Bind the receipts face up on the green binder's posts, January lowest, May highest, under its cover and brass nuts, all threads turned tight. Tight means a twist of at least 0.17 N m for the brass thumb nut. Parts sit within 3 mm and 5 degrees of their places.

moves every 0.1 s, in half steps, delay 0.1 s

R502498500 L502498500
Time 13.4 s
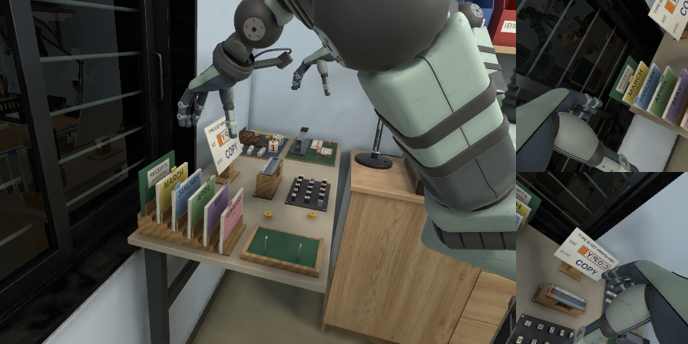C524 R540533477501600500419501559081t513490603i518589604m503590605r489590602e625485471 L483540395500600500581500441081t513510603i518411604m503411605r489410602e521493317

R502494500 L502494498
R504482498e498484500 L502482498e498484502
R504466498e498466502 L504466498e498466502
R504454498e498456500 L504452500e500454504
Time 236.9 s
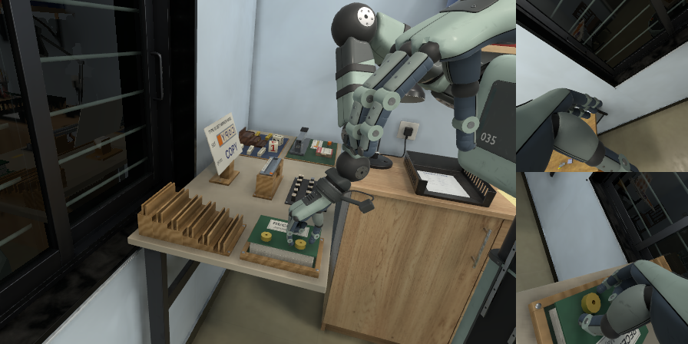C524 R534605405501600500402501478022t512516604i513564605m505536562r491534555e551494438 L533516316500600500599500515081t513510603i518411604m503411605r489410602e615469288

R498438502t500490500i500509500
R492424504t500490500i500509500
R488416505
R486418507i500503500
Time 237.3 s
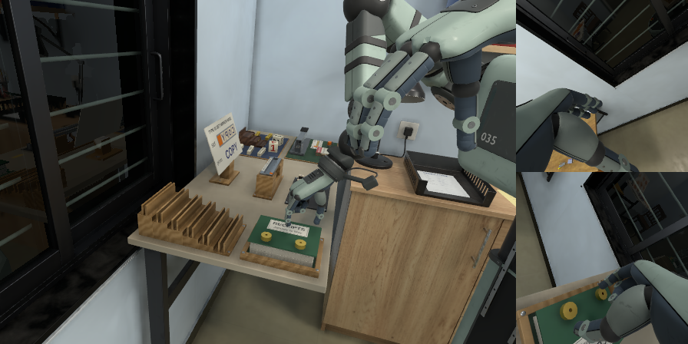C524 R532590406500600500402500478037t512505604i512573605m505536562r491534555e556482441 L533516316500600500599500515081t513510603i518411604m503411605r489410602e615469288

R488426507
R490444505
R494464504
R496482502
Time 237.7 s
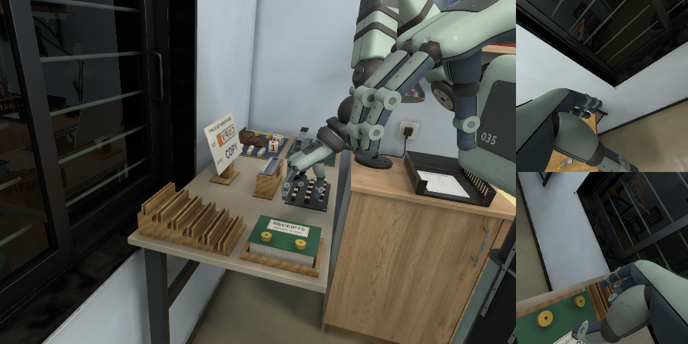C524 R530577407501600500402501478040t512503604i512575605m505536562r491534555e564470448 L533516316500600500599500515081t513510603i518411604m503411605r489410602e615469288

hold
hold
hold
hold
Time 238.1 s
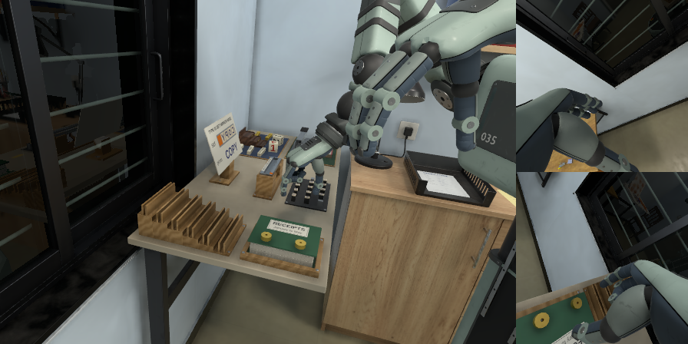C524 R529575407501600500402501478040t512503604i512575605m505536562r491534555e566469449 L533516316500600500599500515081t513510603i518411604m503411605r489410602e615469288

hold
hold
hold
hold
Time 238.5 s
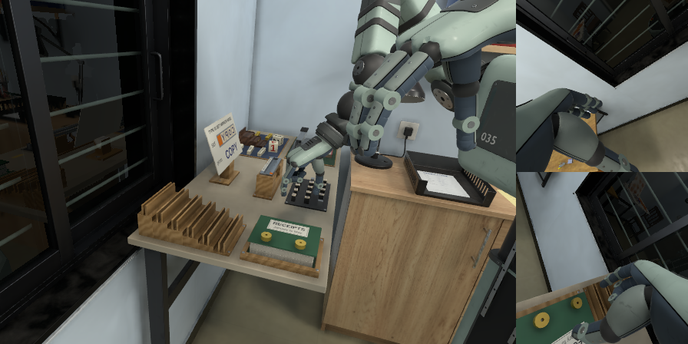C524 R529575407501600500402501478040t512503604i512575605m505536562r491534555e565469448 L533516316500600500599500515081t513510603i518411604m503411605r489410602e615469288

hold
hold
hold
hold
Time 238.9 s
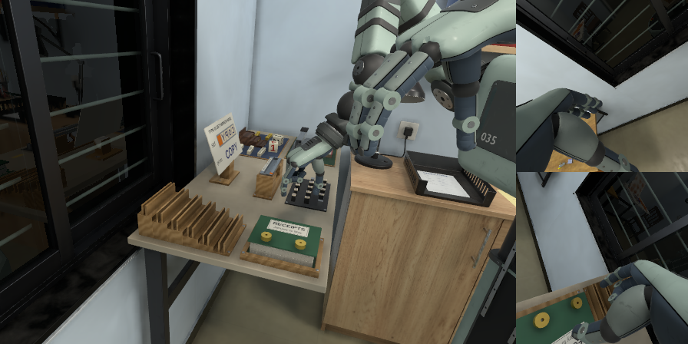C524 R529575407501600500402501478040t512503604i512575605m505536562r491534555e565469448 L533516316500600500599500515081t513510603i518411604m503411605r489410602e615469288

done
